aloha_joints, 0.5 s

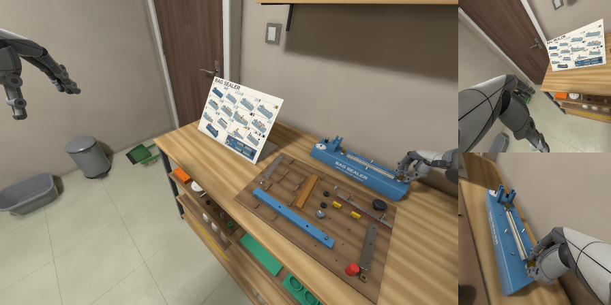R joints 39 94 -60 100 70 -33 36, 613 -601 85, 2 0 -100, 100 -7 2, 7, tips 16 37 134, 26 63 135, 6 56 134, -11 45 61. L joints 53 112 -18 131 102 -76 48, 473 398 414, 0 0 -100, -100 0 0, 104, tips 9 10 133, 25 -112 135, 6 -113 135, -11 -113 131. Torso joints 662. Base. Camera 138 4 570, 76 5 -65, 6 -100 0
[0.925, 1.952, -0.318, 2.285, 1.780, -1.325, 0.841, 1.00, 0.009, 0.010, 0.133, 0.025, -0.112, 0.135, 0.006, -0.113, 0.135, -0.011, -0.113, 0.131, 0.687, 1.643, -1.039, 1.749, 1.220, -0.572, 0.632, 0.06, 0.016, 0.037, 0.134, 0.026, 0.063, 0.135, 0.006, 0.056, 0.134, -0.011, 0.045, 0.061, 0.662, 0.000, 0.000, 0.000]

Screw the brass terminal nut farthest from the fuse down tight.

[0.926, 1.942, -0.316, 2.282, 1.775, -1.334, 0.843, 1.00, 0.009, 0.010, 0.133, 0.025, -0.112, 0.135, 0.006, -0.113, 0.135, -0.011, -0.113, 0.131, 0.750, 1.450, -1.005, 1.792, 0.788, -1.365, 1.766, 0.00, 0.016, 0.049, 0.130, 0.025, 0.058, 0.133, 0.007, 0.056, 0.134, -0.011, 0.046, 0.060, 0.661, 0.000, 0.000, 0.000]
